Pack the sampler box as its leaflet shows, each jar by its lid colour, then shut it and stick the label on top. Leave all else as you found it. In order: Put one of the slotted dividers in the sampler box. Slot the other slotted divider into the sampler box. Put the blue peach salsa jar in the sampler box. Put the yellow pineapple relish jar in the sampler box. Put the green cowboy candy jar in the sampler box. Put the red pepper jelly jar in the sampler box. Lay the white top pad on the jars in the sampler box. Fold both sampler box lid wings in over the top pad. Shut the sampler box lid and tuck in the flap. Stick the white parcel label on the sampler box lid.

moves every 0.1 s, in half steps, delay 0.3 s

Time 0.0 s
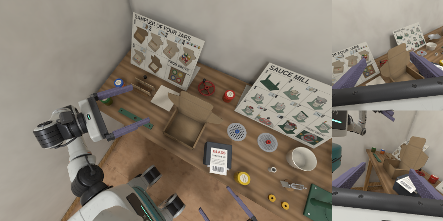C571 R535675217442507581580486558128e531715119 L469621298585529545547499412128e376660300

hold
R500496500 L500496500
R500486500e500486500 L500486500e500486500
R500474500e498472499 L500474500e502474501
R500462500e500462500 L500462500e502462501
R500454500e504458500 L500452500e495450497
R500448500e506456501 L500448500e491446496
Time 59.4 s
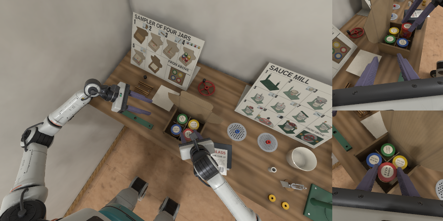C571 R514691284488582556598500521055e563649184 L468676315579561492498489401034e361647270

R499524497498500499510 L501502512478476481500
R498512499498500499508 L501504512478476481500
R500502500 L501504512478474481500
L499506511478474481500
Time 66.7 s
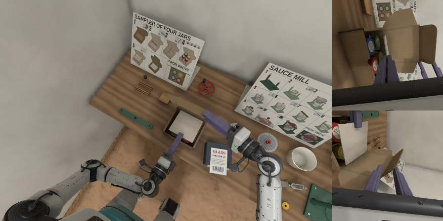C571 R529652296437531571485405529034e565652176 L505684282549521585510402518002e400685241

R531498462490506502500
R519520469485510500500
R503544484478514499500
R492562494473516501500
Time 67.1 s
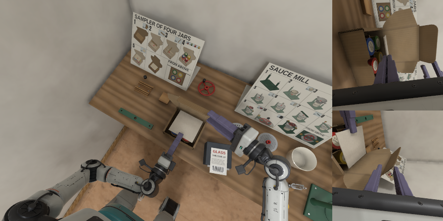C571 R534650292438532572494407536029e568650171 L505684282549521585510402518002e400685241

R488566497471518500500
R487568499470520499500
R486568498470520499500
R486566496470520499500
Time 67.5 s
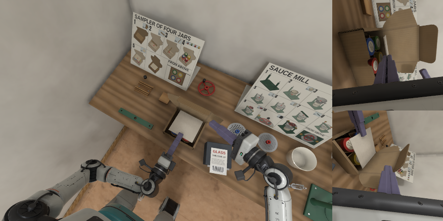C571 R535660288446544571499415552000e570648167 L505684282549521585510402518002e400685241

R488562497472520498500
R491550496478514499500
R493534497485510500500
R496518498491506500500
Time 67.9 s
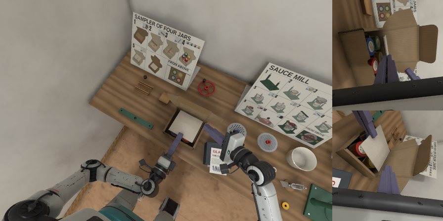C571 R532674288457560567507428569000e570647170 L505684282549521585510402518002e400685241

hold
hold
hold
R486510516 L501510503
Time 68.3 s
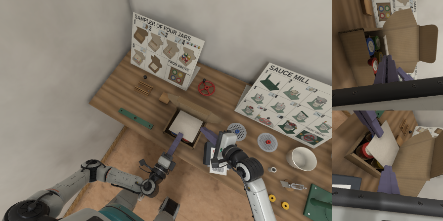C571 R530681287461567563512436576000e569648171 L505684282549521585510402518002e400685241

R470520532 L500520504
R454530547 L499524506501500498500
R451536552 L500522504499500497500
R458534542 L503520503
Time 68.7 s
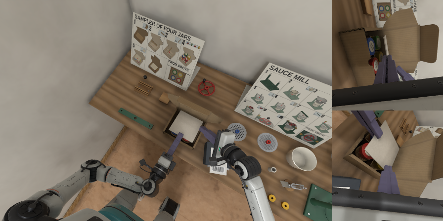C571 R527683291461567563512436576000e567649175 L505686283549521585510402518002e399685240

R472530527 L503516503
R488526512 L501510503
R497524503 L500504500500500500511
R500514500
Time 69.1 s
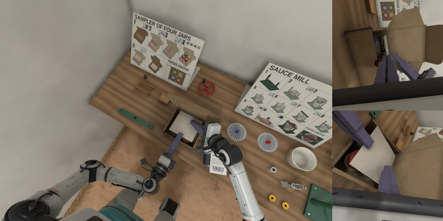C571 R518690300461567563512436576000e561652184 L505691284549520585509402518002e399685240

hold
hold
hold
hold
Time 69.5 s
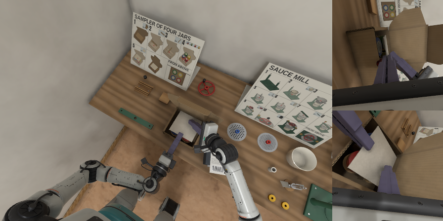C571 R518693300461567563512435575000e560653184 L505691284549520585510402518002e399686240

L498500499
L491496487
L483492475
L476488476
R500498500 L468484487500500500487
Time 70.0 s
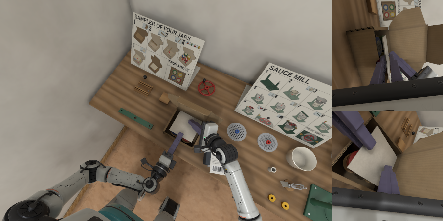C571 R518693300461567564512435575000e560653184 L505691284549520585509402518013e398686239

R500476500 L453472507502504501500e452488522
R504454495 L442462526505506503500e433476540
R521450479 L454462547512514508500
R537456458498500499540 L475468559517522510500
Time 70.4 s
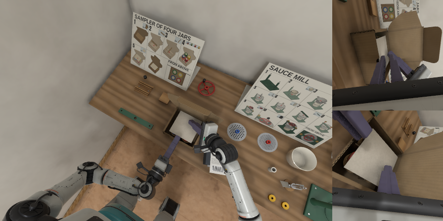C571 R518693300461567563512436576000e561653184 L499688279550520584509402518013e391685240

R552460445491506500540 L486472564521526512500
R556462442484512501540 L488472565523528513500
R547466456478516501536 L488474563523528513500
R536470470472520498500 L488474563523528513500
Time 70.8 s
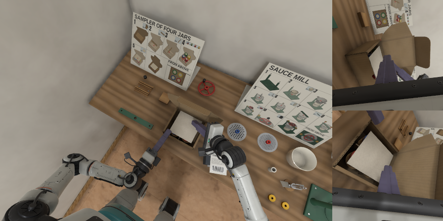C571 R524683294462568563512436576000e567648178 L491680290559516579517402507000e375675253

R531474477470522499500 L488476565522528515500
R530474479470522499500 L488476563520528514500
R530474479470522499500 L489476561521528512500
R527474480470522499500 L490476559523528513500
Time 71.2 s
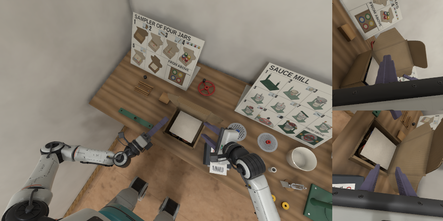C571 R533675285470578555523450584046e571640178 L488674304574510567526405485000e362659262

R529474485470524497500 L490478555522528515500
R533474491472524498500 L492480549521528516500
R538474500472522498500 L495484544520526518500
R542476509470522499500 L497484540520526518500
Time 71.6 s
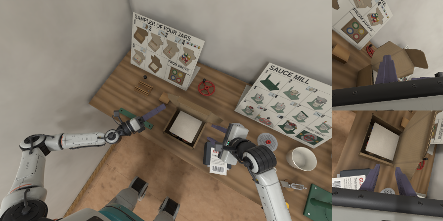C571 R540670280479589540538470588046e570631185 L486669317585508552530412464000e356648266

R545476521470522499500 L497488536519526520500
R546478528472520498500 L499492530518526519500
R541484526479516497500 L503490526518526519500
R531490519486512498500 L506492520519526522500
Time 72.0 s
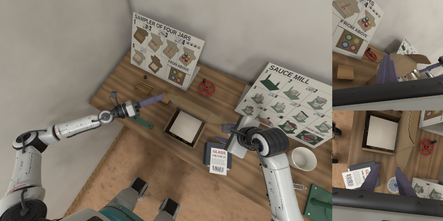C571 R548664281485596522553489584046e564621197 L484665327592513536532423445000e357646268

R517494510 L506492516519524524500
R505498504499502497500 L507496514518522524500
L509498509518522524500
L510498507517522525500
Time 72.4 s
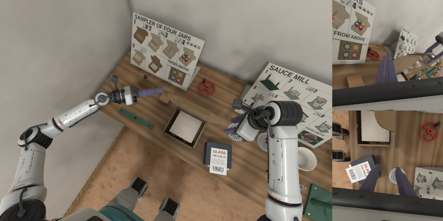C571 R556661286487599509561501579046e555613208 L485663332595524520531437429000e363643273

L511500505519522526500
L511500505519522526500
L510500502517522525500
L509498504517522525500
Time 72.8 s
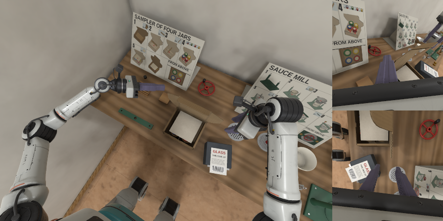C571 R556661286488599509562500579046e555613208 L487663334591540508528453417000e371638279

L511500505517520525500
L514500504518520524500
L526508497515516520500
L541512493511512514500
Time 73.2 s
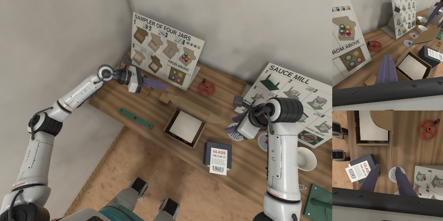C571 R556661286488599509562500579046e555613207 L489662335583556500521469407000e381632284

L547516489506506507500
L543516489
L526510492
hold
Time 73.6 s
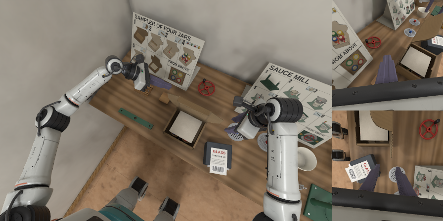C571 R556661286488599509562500579046e555613207 L496664335575567497513481403000e391629287

hold
hold
R489510510502498501500 L489500495
R475520521503496499500 L482498492499498502500
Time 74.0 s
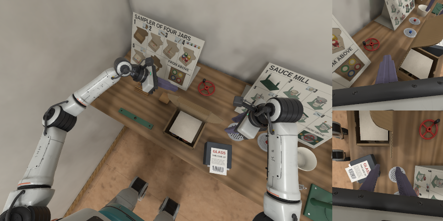C571 R556661286488599509562500579046e555613207 L500666333574567497513481403000e393630287

R469528525503496499500 L485498493
R469528525503498499500
R474526519501502498500
R481520513500504500500
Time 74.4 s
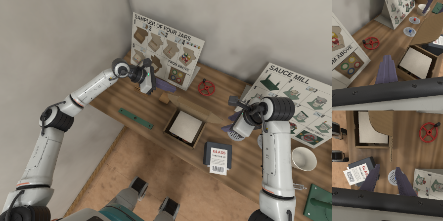C571 R552664290488599511560499580046e553615209 L498666332574567498514481403000e390630287

R489512506
R497504503502502501500 L500500500
hold
R500498500500500500460
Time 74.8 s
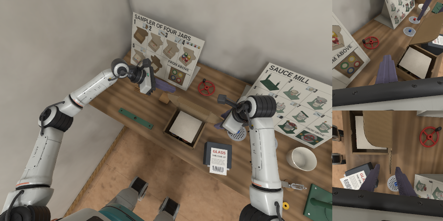C571 R547669292488599511561498579046e551617211 L498666332574567498514481403000e390630287

R500500500500500500460
R500500500500500500460
hold
R500500500500500500475
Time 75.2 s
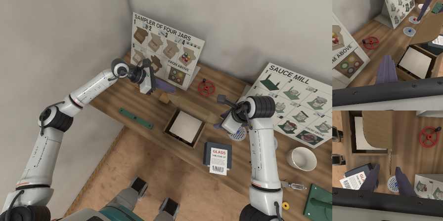C571 R547669293489599512561498579046e551617211 L498666332574567498514481403000e390630287

hold
hold
hold
R500500500500502500500
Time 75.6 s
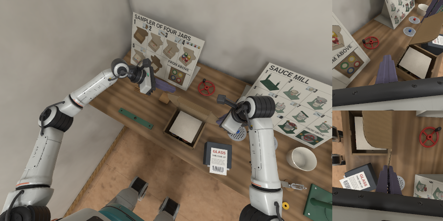C571 R547669293489599512561498579003e551617211 L498666332574567498514481403000e390630287

R497500497500510500500
R496500494500518500500
R493500492499526502500
R489500490499534502500 L499500502
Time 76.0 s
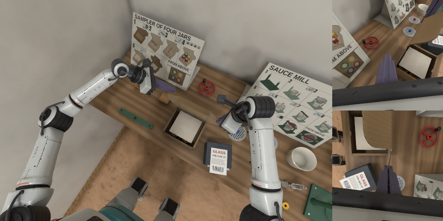C571 R547669292489599512564498577002e552618211 L498666332574567498514481403000e390630287

R489500490499538502500
R488500492497536501500 L502500501
R488500492497536501500
R485500493499536502500
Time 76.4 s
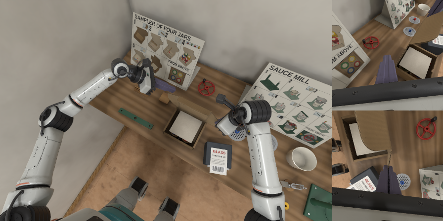C571 R545669290491599514580498560002e555620208 L498666332574567498514481403000e390630287

R485500493499538502500 L496502498
R485498495497538501500 L493502497
R486498496497536501500 L484504488
R484500497499536502500 L480504477
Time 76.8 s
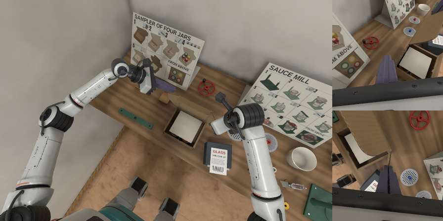C571 R542669289495599516593499537002e556621206 L498666332574567498514481403000e390630286

R484500497500536500500 L478504472
R485500500500536500500 L482506472
R485498500499536502500 L487506472
R484498501499538502500 L490508469
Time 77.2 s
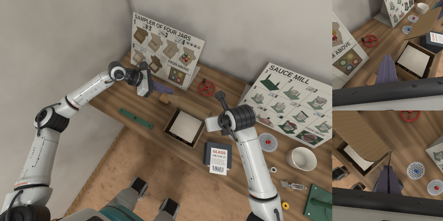C571 R539669288498599516599500510002e556622207 L494667328574567498515481403000e384630285

R484500501498538499500 L493508468
R485500504500536500500 L496508470
R485500504499536502500 L500506471
R487498505499536502500 L502506472
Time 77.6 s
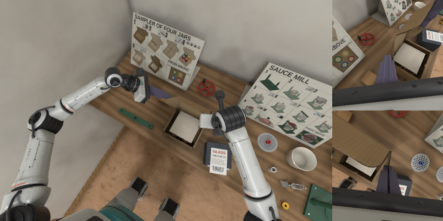C571 R535669288503599516599500483002e554622208 L492668322574567498515481403000e378631284

R486500507499536502500 L505506476
R486500507500536500500 L510508474
R490500507500528500500 L522510466
R494500504499516502500 L531510462
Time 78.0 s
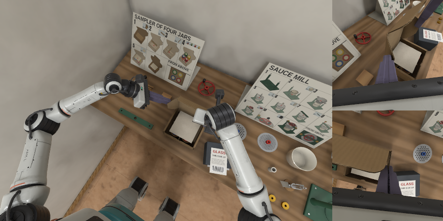C571 R532669289507599515591500458002e551622211 L492669317574567498515481403000e376631283

R497500501499508502500 L524508472
R500500500
hold
hold
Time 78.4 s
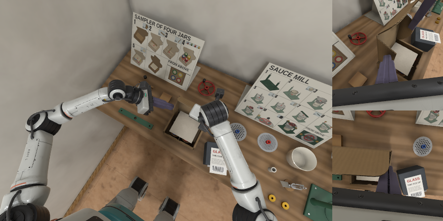C571 R530669290509599513583500445002e548622213 L497671310574567498515481403000e378632283

R497504492506500496500e509520491 L500500496
R493508486515500492500e524530476 L496502489
R490514480524500487500 L492504485
R486518478527500484500 L491506482
R486522478530500483500 L489508482
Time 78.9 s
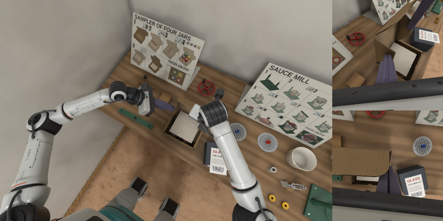C571 R530669289511598517583500445002e551625210 L496671309574568497514481403000e377633283

R486524478528500482500 L489510482
R488526479527500484500 L489512482
R487528481527498484500 L488514483
R489532482528498482500 L488514483
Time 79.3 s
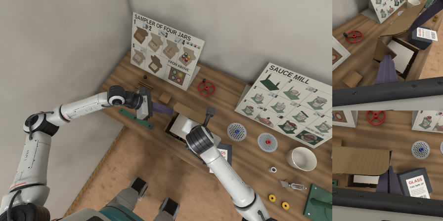C571 R528673284523590537583502445002e558632202 L494673305574568498514481403000e373633282

R490534484528498482500 L488516483
R491534487525498483500e507520481 L490518484
R490534489523496484500e506500492 L490518484
R491532491519496487500e508460512 L492516488
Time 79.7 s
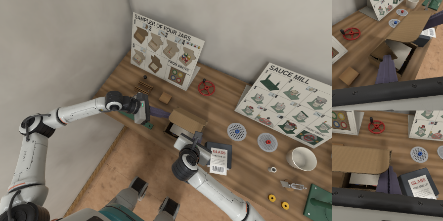C571 R525679280534575557584503446002e561640195 L491676302574567498514481403000e369634280

R492526494514496489500e501422536 L492506494
R497518497e499430530 L489474515
R498510499498498499500 L487442532
L504440535
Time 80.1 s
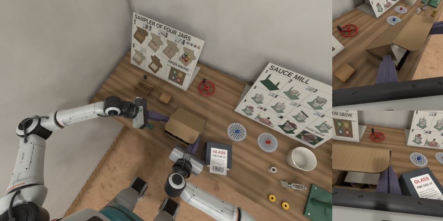C571 R524684278541558570585503447002e562633197 L489680299574568498514481403000e367634279

L528454526
L557470505
R497506501496498500513 L571480485
L553500472
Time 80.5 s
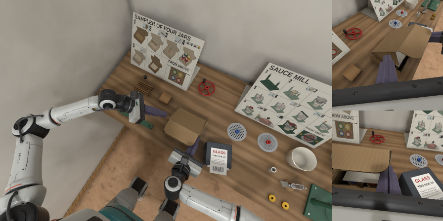C571 R524685277542555572585503448002e562629199 L489669304574567498514481403000e370631281

L521516470
L502514481
R498500499 L500508491
R490486484499500502500e498474510
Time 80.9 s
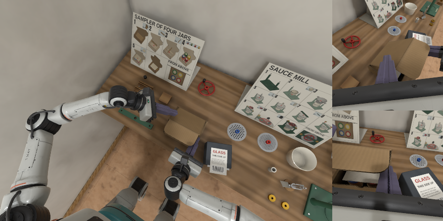C571 R524685277542555572586502448008e561629199 L501667301574568497514481403000e379632284

R482472467499500502485e497450516
R490468460498494499500e510452498
R502472461496486500500e528464469 L500500500
R518476462491478500500e548458439
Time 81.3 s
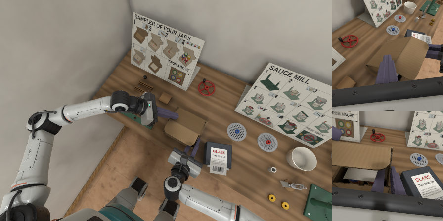C571 R522684275541557571586502449015e561624200 L501668299574567498514481403000e378632284

R519474465488470501500
R505470471486468502500
R489466477483468503500
R481464480483466503500
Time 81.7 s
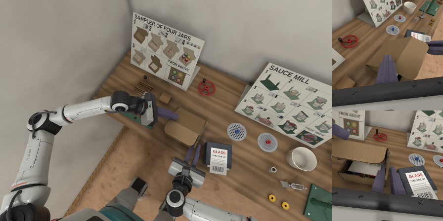C571 R523678266532560574592500460015e570614189 L501668299574567498514481403000e378632284

R478466481485466504500
R472470485486466502500e508456460
R464476492488466501500e503462475 L498502499
R455486501493466501500e497472492 L496506494
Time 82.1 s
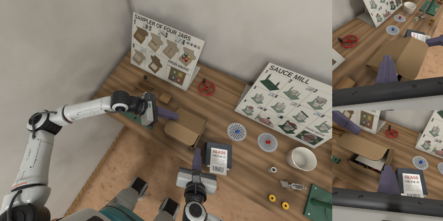C571 R521670261512569572599499484000e576605175 L501668299574567498514481403000e378632284

R447496510495464502500 L492512488
R440502516497462501500 L491516487
R437504517500464500500 L492516485
R440506516500466500500 L492516485
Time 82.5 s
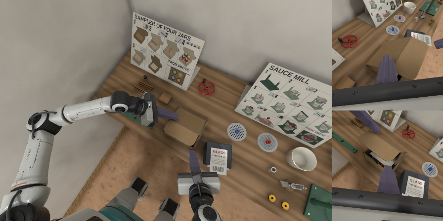C571 R512666260493574567599500510000e576598173 L500669298574567498514481403000e377633283

R449508514500470500500 L491514487
R467518509500480500500e493502521 L493508490
R484526506502490501500e496508514
R498520508e498510508 Le499494502
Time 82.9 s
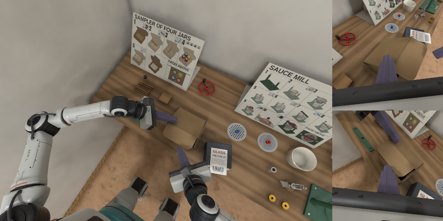C571 R499667264476575562593500536000e573598179 L499672296574567498514481403000e375634282

R508514512e500510504
R508522512
R505536509 L501502498
R507540510 L499504497
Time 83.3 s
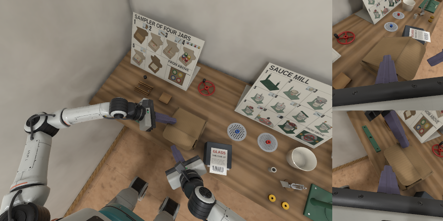C571 R496671266472574561591500542000e573599181 L498673295574567498514481403000e375633282

R507540510
R510538516 L499504497
R513536519 L499504497
R515532525e493512515 L499504497
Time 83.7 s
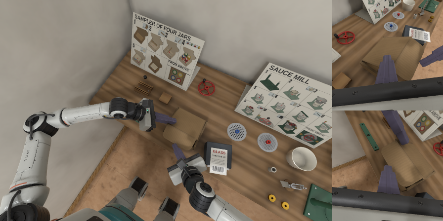C571 R497679268471574561591500542000e573606183 L498673295574567498514481403000e374633282

R518528528 L499504497
R516520527
R514514522 L499504497
R508506512
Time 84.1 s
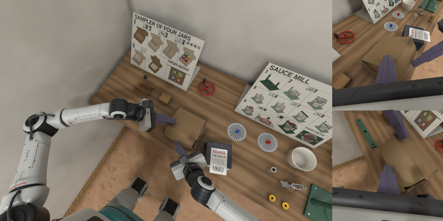C571 R500686272471574561590500543000e572609185 L498674294574567498514481403000e374633282

hold
hold
R503498503 L499506497
R505498504 L500512496
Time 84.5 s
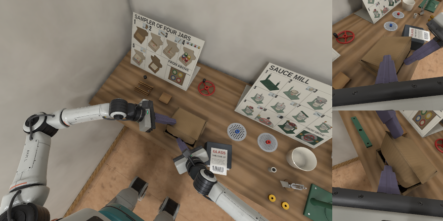C571 R502689276471574561591500543000e571610187 L498674294574567498514481403000e374633282

R505504503 L497516492
R502510501 L497518492
R502510501500502500500 L495520491
R502504501 L495518491
